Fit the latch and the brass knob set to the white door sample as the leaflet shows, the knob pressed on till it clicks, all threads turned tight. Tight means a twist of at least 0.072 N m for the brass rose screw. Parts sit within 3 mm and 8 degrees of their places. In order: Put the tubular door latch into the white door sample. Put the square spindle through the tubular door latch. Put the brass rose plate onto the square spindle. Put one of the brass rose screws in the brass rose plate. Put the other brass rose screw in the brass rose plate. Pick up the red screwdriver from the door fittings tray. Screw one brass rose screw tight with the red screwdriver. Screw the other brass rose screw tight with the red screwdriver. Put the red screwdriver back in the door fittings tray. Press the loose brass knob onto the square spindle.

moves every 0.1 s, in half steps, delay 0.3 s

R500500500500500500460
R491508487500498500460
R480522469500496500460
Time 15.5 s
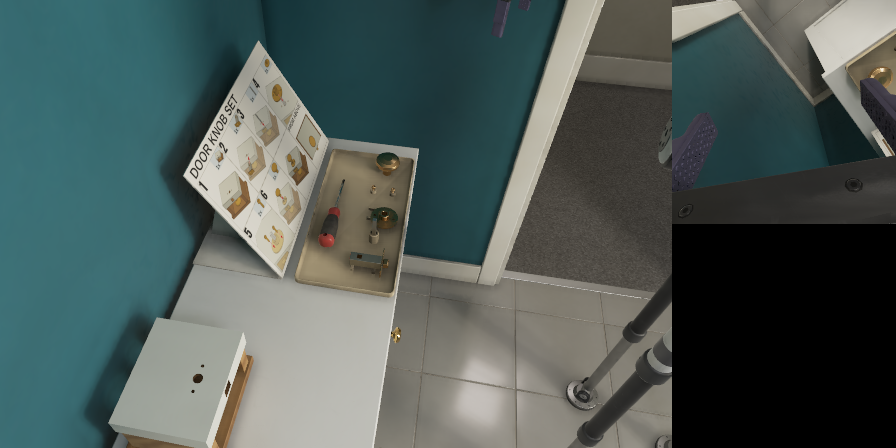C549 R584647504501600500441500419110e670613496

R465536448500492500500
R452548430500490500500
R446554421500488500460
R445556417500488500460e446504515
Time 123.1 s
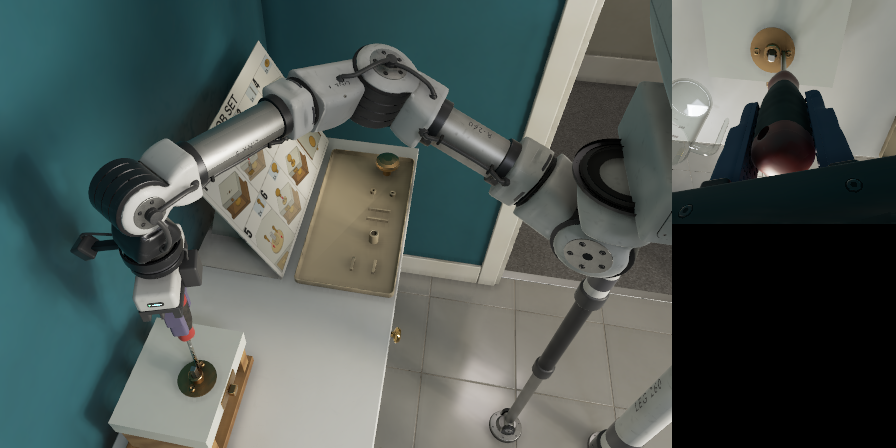C549 R447666350501600498498502600033e514616411

R501502504503614495500e498504498
R501502504504614497500
R503502504503614495500e497504496
R504500501501614496500e495506497
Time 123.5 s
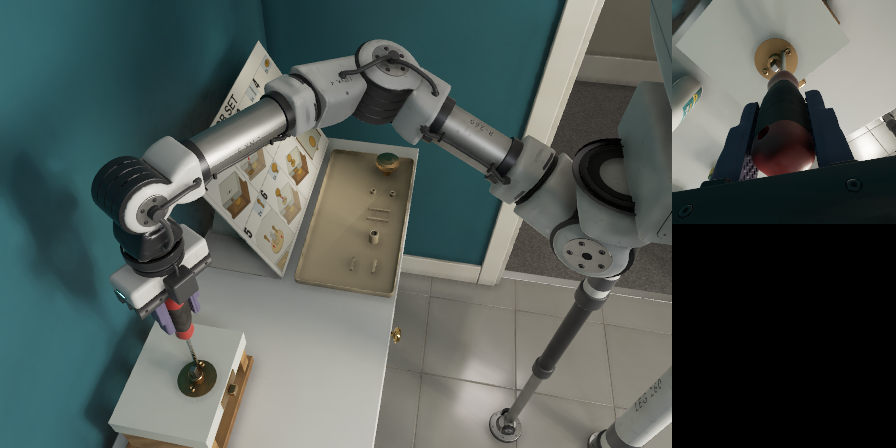C549 R447666350500600497571503570033e514615412

R504500501501612494500
R504500501501606494500
R504500499501568494500
R506500499501528494500
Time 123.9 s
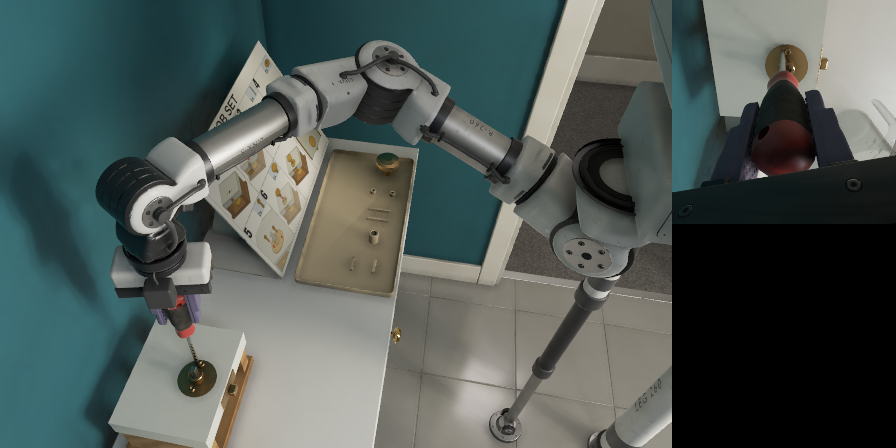C549 R447666350497600498600503498033e514616413

hold
hold
R506492497499492496500
R506484497499480496500
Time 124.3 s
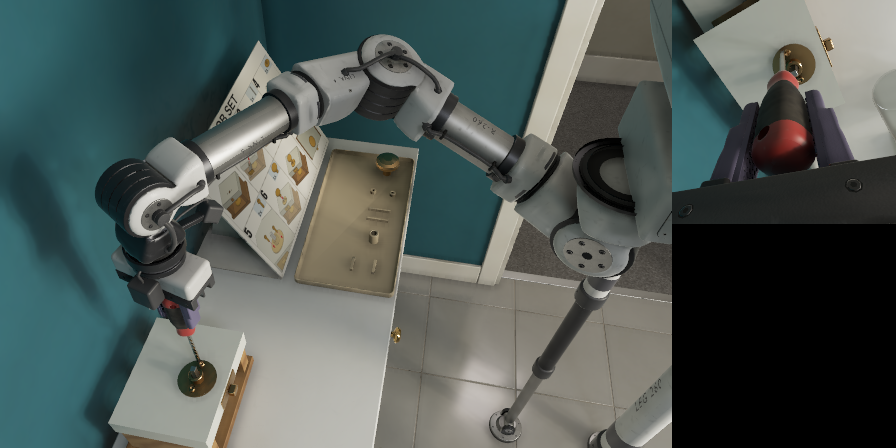C549 R446666351497600499591503458033e515613412

R506484497501446496500
R504492497501410496500
R500500498502390500500
R500502500500388500500
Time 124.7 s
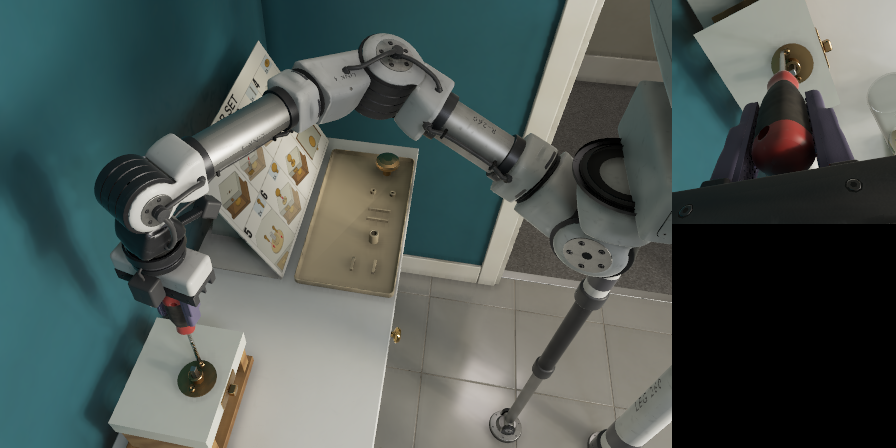C549 R447664351498600499594502466033e515613412

R500500500500388500500
R500500500500388502500
R500500500500388502500
R500500502500388502500
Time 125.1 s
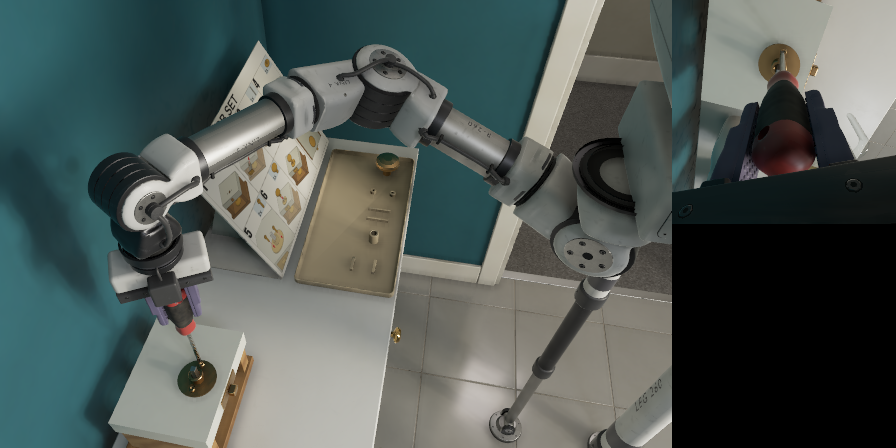C549 R447664350500600498592500540033e513617412

R500498500500388500500
R500500500500388502500
R502500500500388502500
R502500500500386502500e494522501
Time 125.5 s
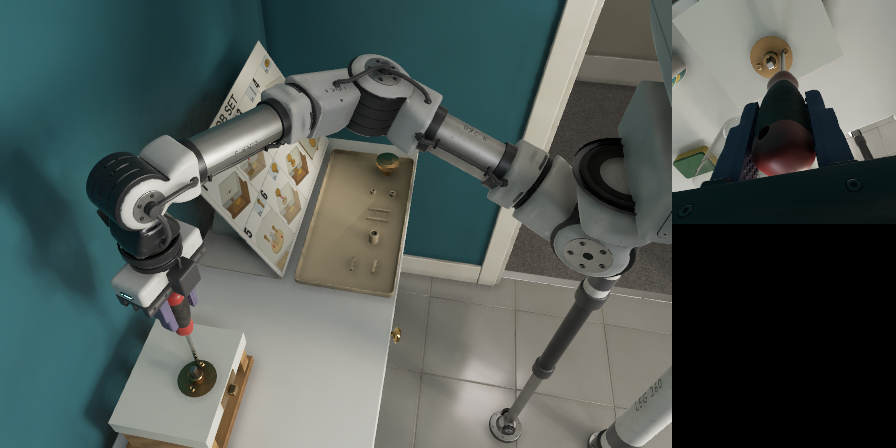C549 R447664351501600499536501593033e512621412

R500500500500386500500
R500500500502388500500
R500500500502388502500
R500500500500388502500e502488498
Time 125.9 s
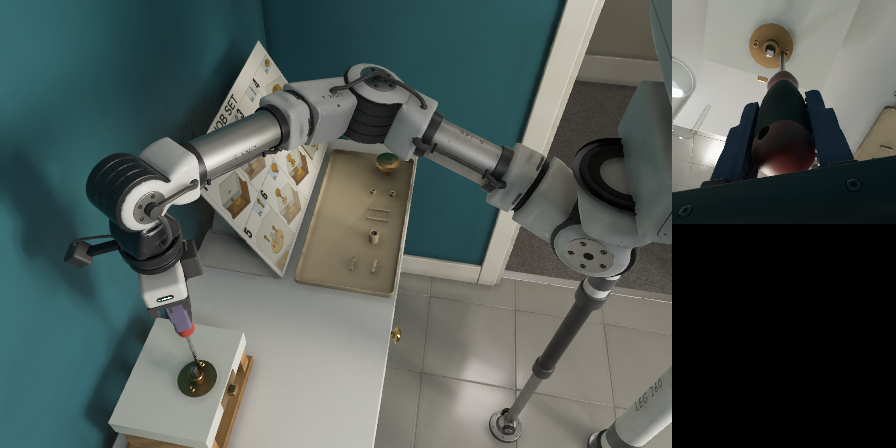C549 R447664350501600499458501591033e511624412

R500500500500388500500
R500500502500388500500
R500500500500386500500
R498500500500386500500
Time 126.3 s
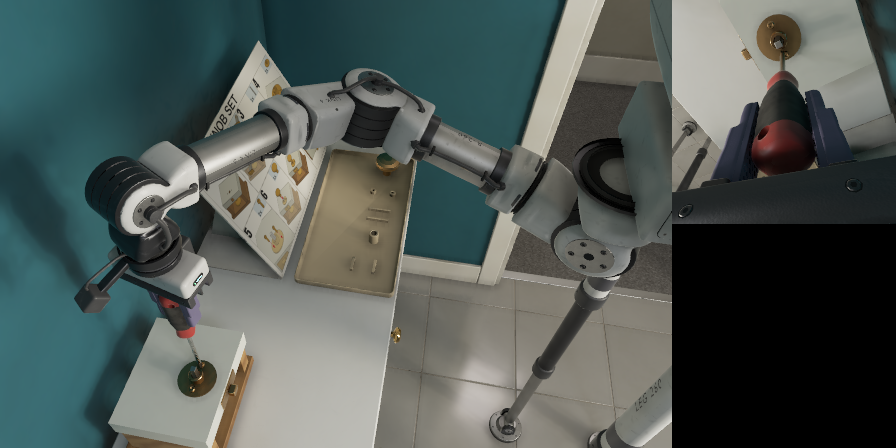C549 R447664351501600501403501525033e510625411

R500500500500388502500e505488503
R500500500500388502500
R500498502500388502500
R500502500500394500500
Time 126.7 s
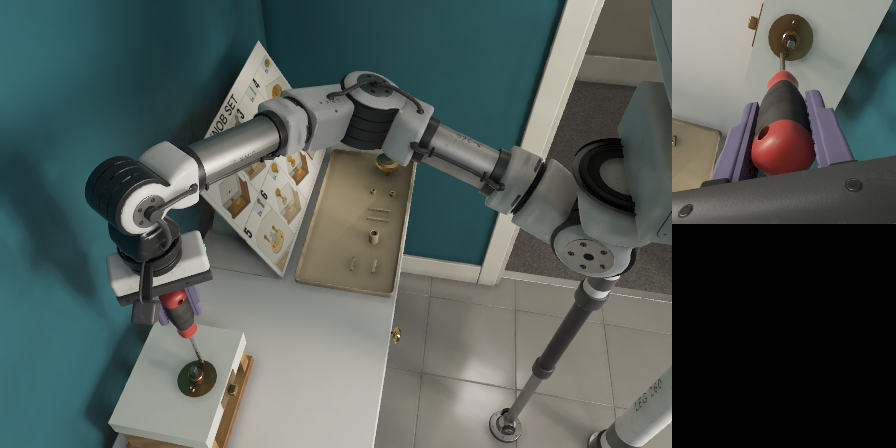C549 R447664351501600501410501456033e510627411

R500508500500432500500
R500512500500480500500
R500508500500540500500
R500504500500584500500
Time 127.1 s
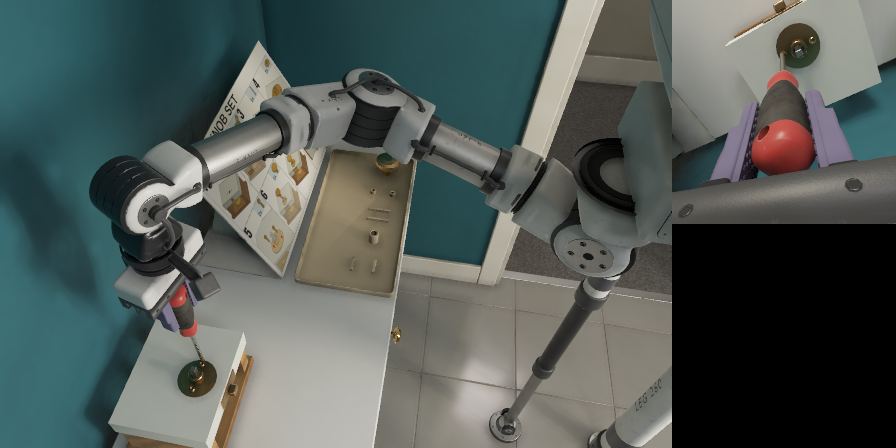C549 R447664351499600501464500407033e510626412

R500500498500608500500
R500500498500614500500
R498500500500614500500
R500500500500612500500
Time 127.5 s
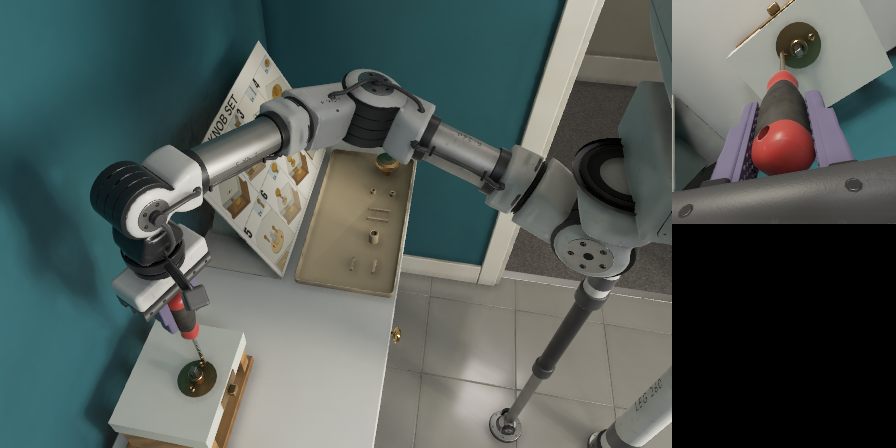C549 R447666351500600501428501431033e510626412

R500500500500612500500
R500500500500614500500
R500500500500614500500
R500500500500614500500
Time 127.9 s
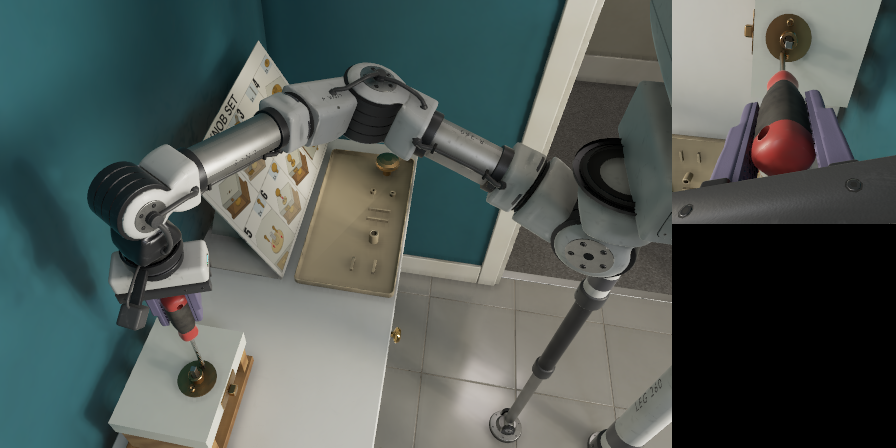C549 R447666350501600501400501494033e511624411

R500500500500614500500e504490501
R498500500500614500500
R500500500502614500500
R500500502502614500500
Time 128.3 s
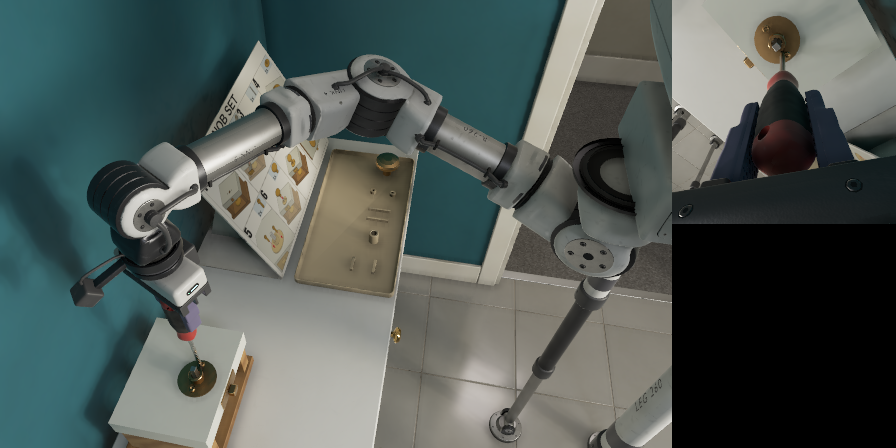C549 R447666350502600500426501568033e512620411

R500500502502614500500
R498500502502614500500
R498500502502614500500e502494500
R498500502502614500500e500502502
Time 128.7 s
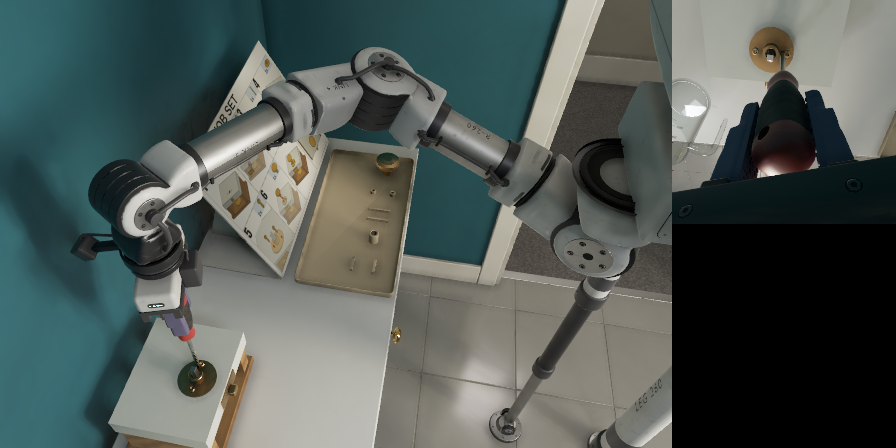C549 R447666350501600498498502600033e513618411

R500500502502614498500
R500500502502614498500e501492496
R502500502504614497500e498506498
R502500502501614496500e493510497
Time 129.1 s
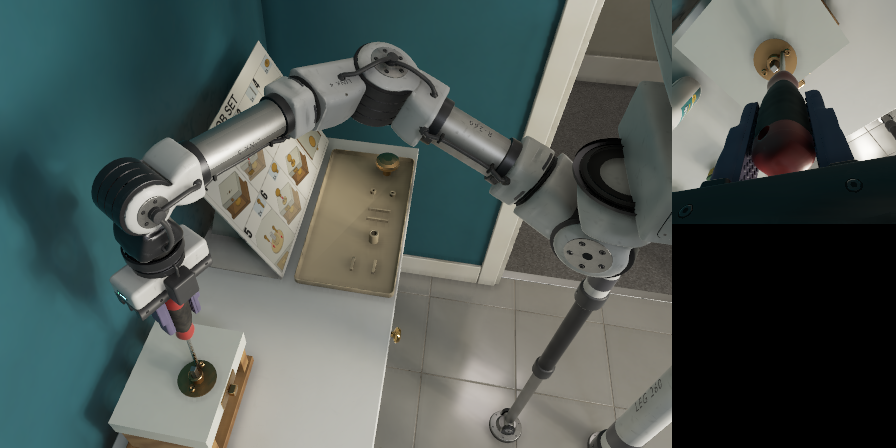C549 R447666350499600497577502563033e514616412

R503502504501614496500
R504500501499606494500
R504492501501564496500
R504484499501510494500
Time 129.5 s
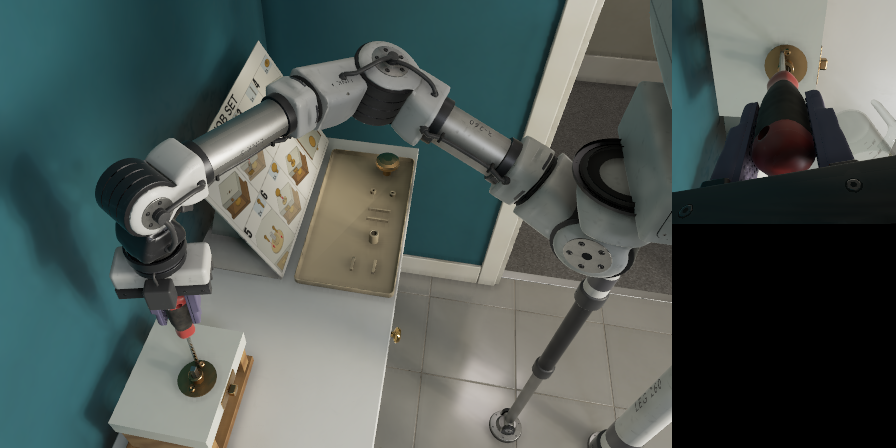C549 R447666350497600498599503488033e514615413

R504486497501452496500
R502494498500412498500
R500500500500392500500
R500500500500388500500
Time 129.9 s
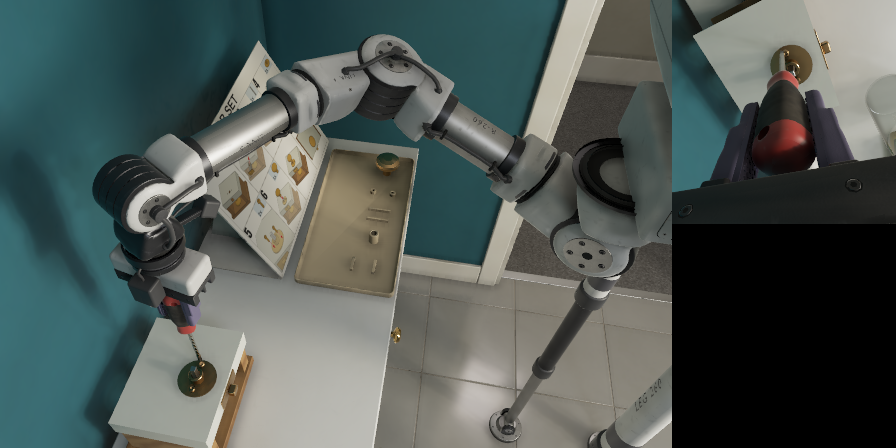C549 R447664351499600499594501466033e515613412

R500500500500388502500
R500500500500388502500
R502500500500388502500
R500500500500388502500
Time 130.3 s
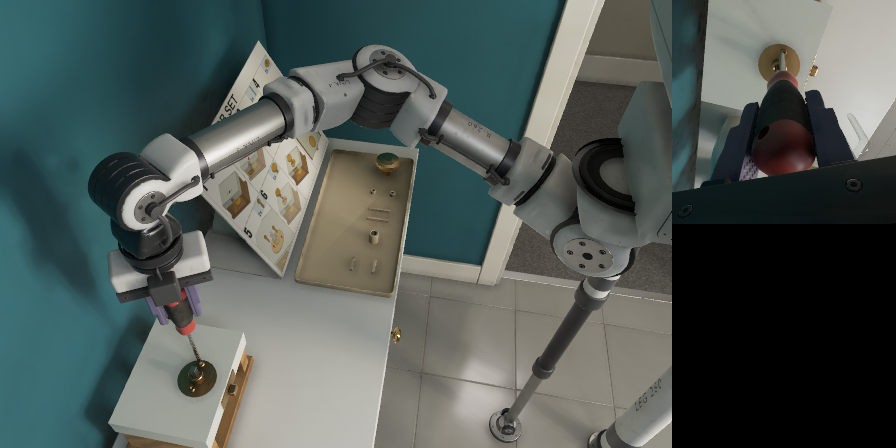C549 R447664350500600498587501549033e513618412

R500500500500388502500
R500500500502388500500
R500500500502386500500
R500500500500386502500
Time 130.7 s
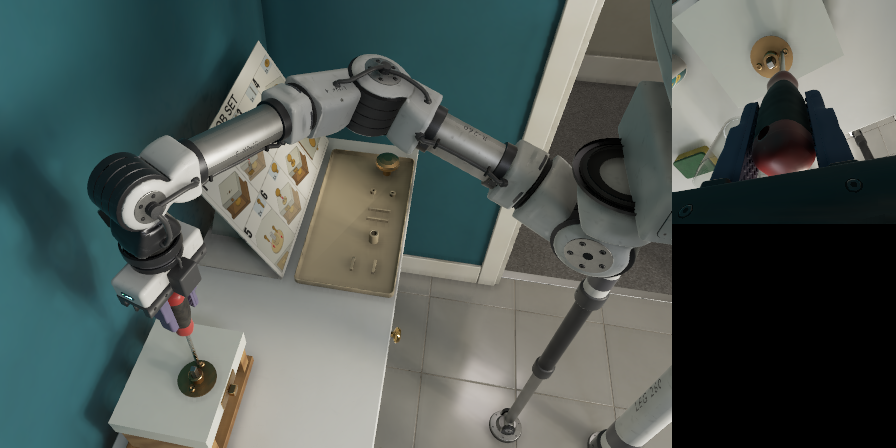C549 R447664350501600499536501593033e512621412

R500500500500388502500
R502500500500388500500
R500500500500388500500
R500500500500386500500
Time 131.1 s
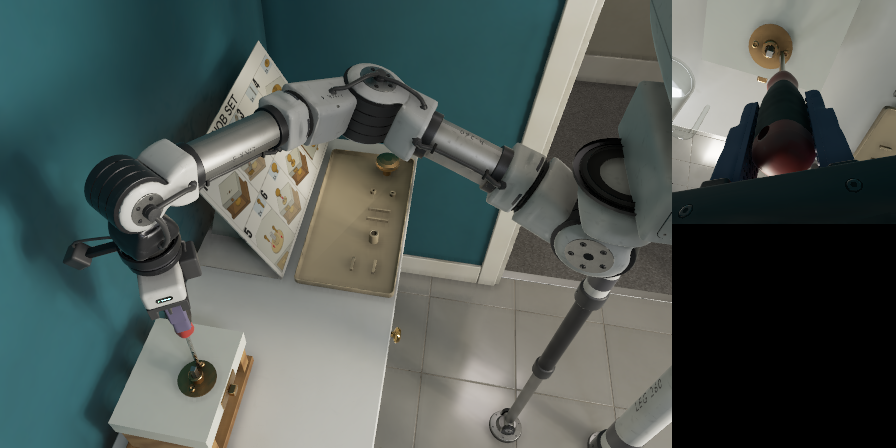C549 R447664351501600500450501586033e511624412

R500500500500386502500e500500500
R500500500500388502500
R500500502500388502500
R500500500500388500500e502494502
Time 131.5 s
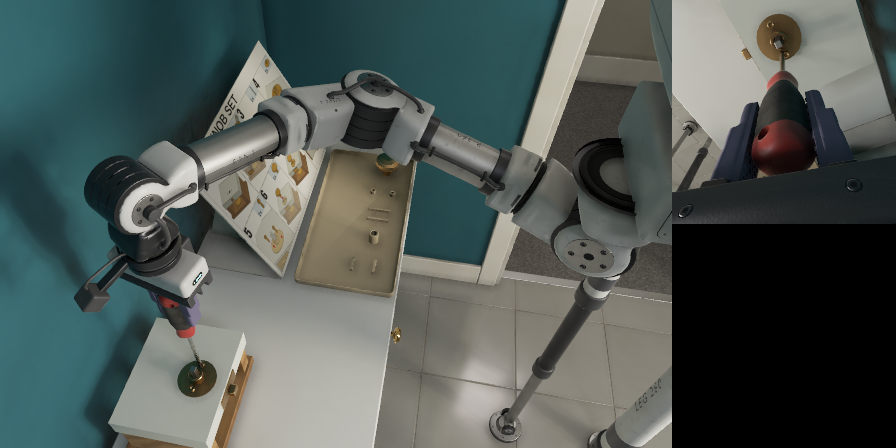C549 R447664350501600501403501524033e510626411

R500500500500388500500e504484501
R500498500500388500500
R500500500500386502500
R498502500500394502500
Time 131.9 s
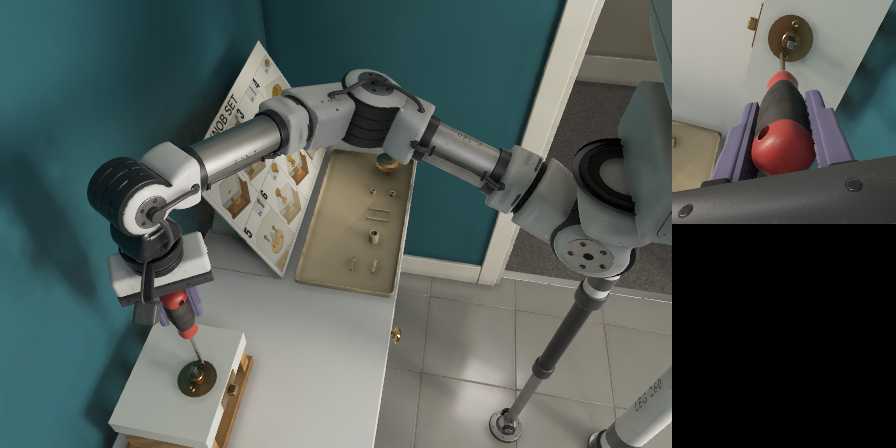C549 R447664351500600501410501456033e510626412

R498506500502432500500
R500510500502472500500
R500510500
hold
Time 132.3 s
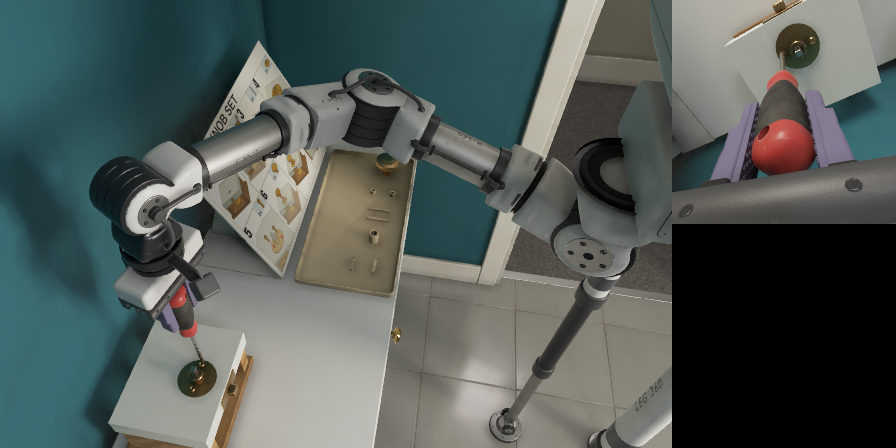C549 R447665351499600500464500407033e510626412

hold
hold
hold
R500500500500542500500
R500500500500582500500
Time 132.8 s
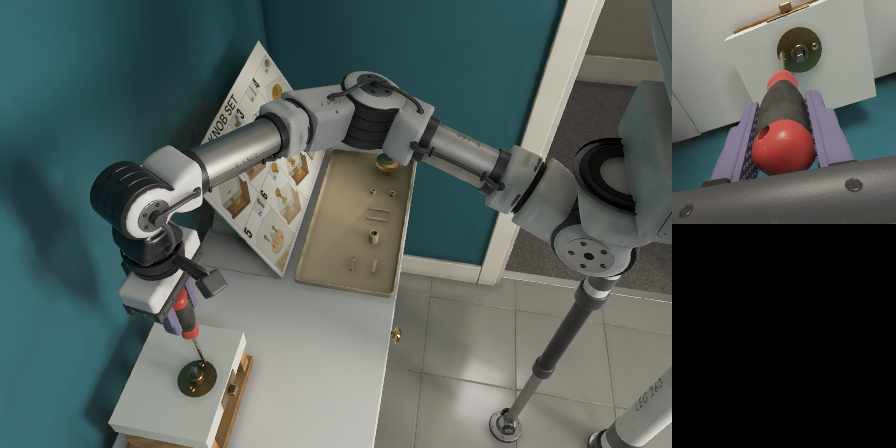C549 R447666351500600501469501405033e510627412

R500500500500604500500
R500500500500604500500
R500502500500604500500
R500502500500604500500
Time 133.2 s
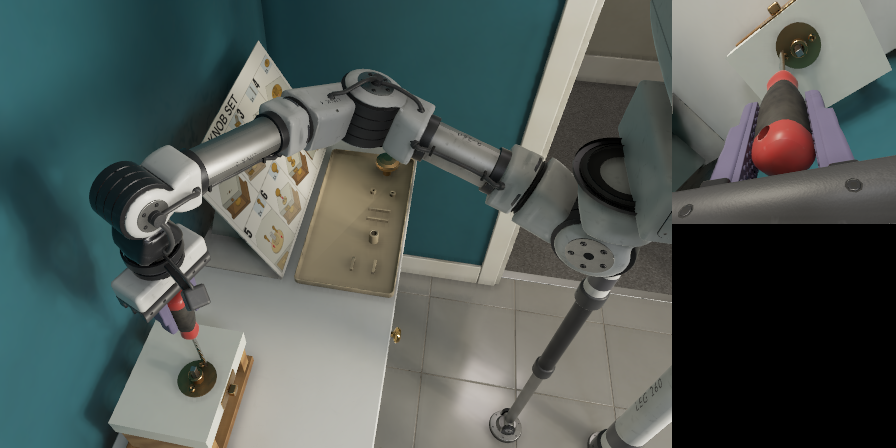C549 R447666351500600501437501422033e510626412

R500502498500604500500
R500502500498604500500
R500502500498604500500
R500502500500606500500
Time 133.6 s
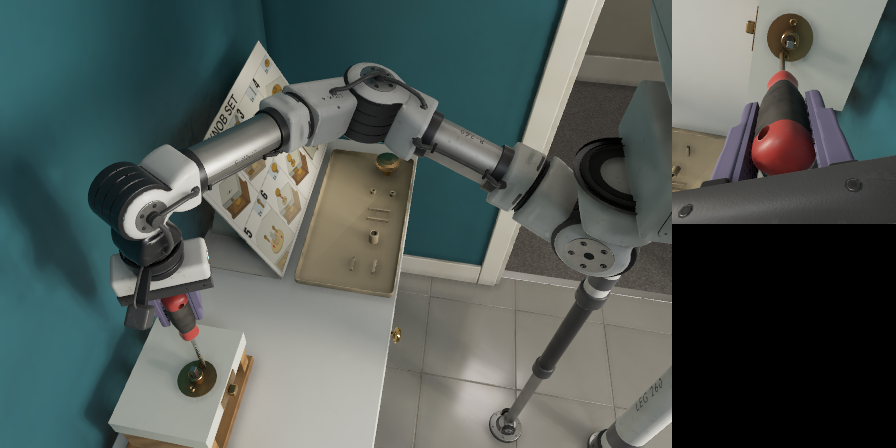C549 R447666351501600501401501485033e511624412

R498502498500606500500
R498502498500606500500
R498502500500604500500
R500502502500604500500
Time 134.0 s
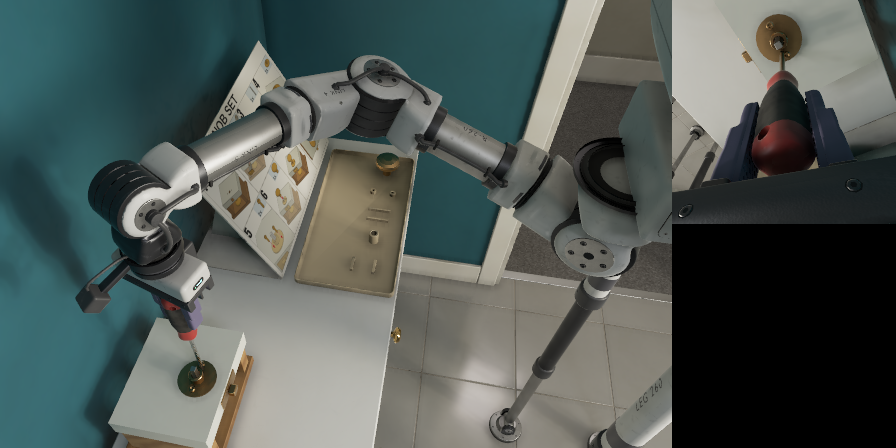C549 R447666350502600500423501563033e512620411

R500502500500604500500
R498502500502606500500
R498502500502606498500e502496498
R498502502502606500500e500504502
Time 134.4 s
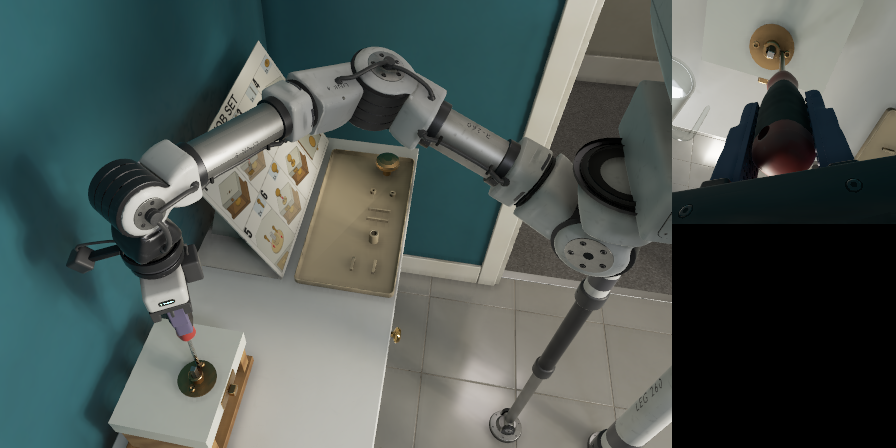C549 R448666350501600498485502599033e513617412

R498502502502604500500
R499500504502596500500
R501494504502558500500
R501486504504512499500
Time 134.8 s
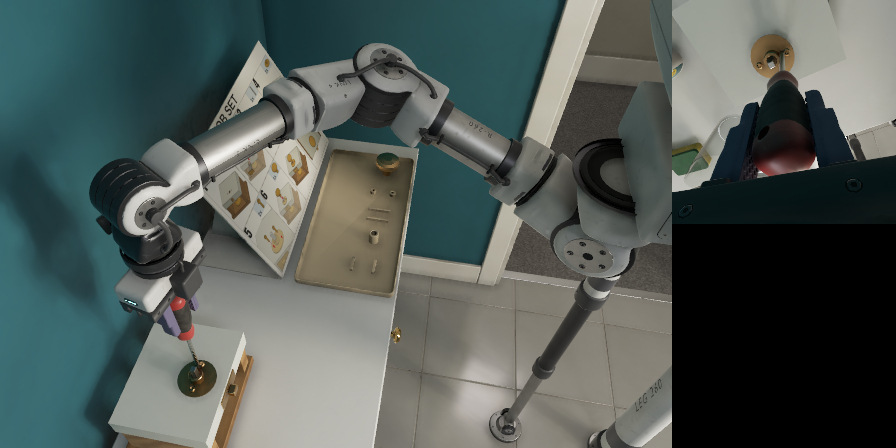C549 R447666350501600498548502587033e514616411

R502486502504460499500
R502492502504426499500
R500498500502410500500
R500500500500408502500
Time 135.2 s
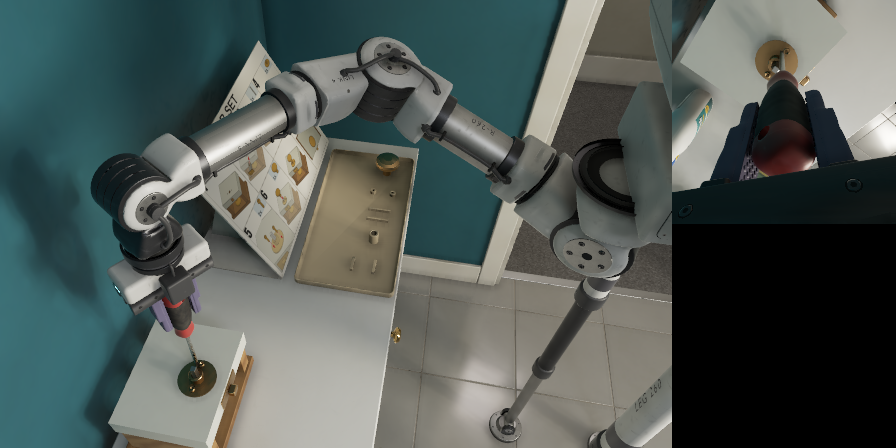C549 R447664351500600498572502569033e515614412

R500500498500408502500
R500500500500408500500
R500500500500406500500
R500502500500406500500
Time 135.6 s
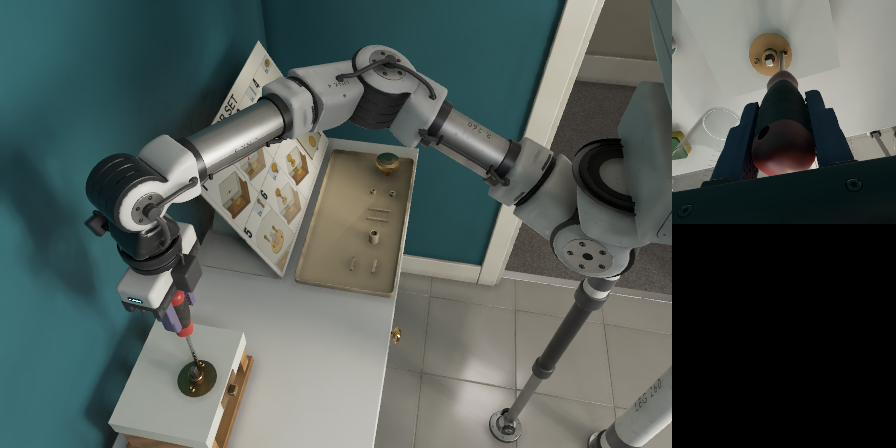C549 R447664350501600499518501598033e513617411

R500502502500408502500
R500502500500414502500
R500508500500444500500
R500510500500484500500
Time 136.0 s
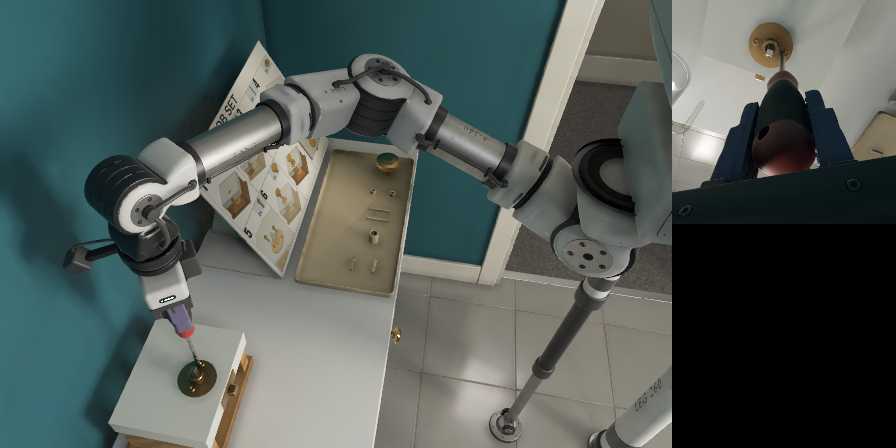C549 R447664351502600500454501589033e512620411

R500508500500536500500
R502504500500578500500
R500502500500600498500
R500502500500602498500
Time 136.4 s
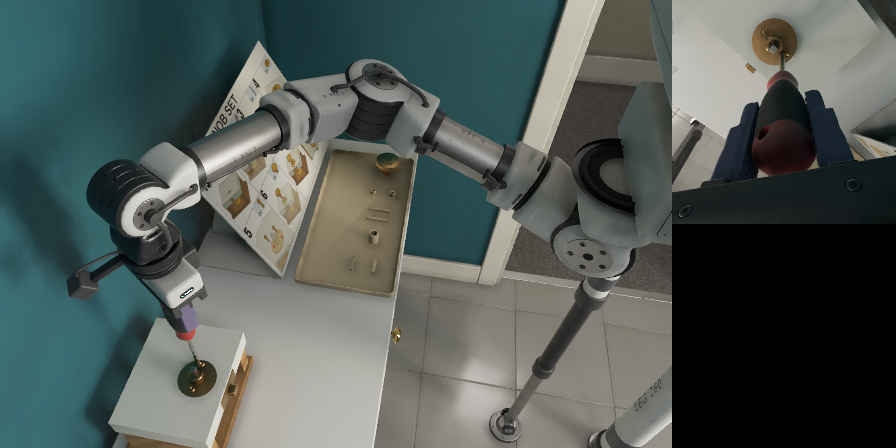C549 R447666350501600500435501576033e511622412

R498502500500602498500
R500502500502602500500
R498502502502604500500
R498502502502604500500
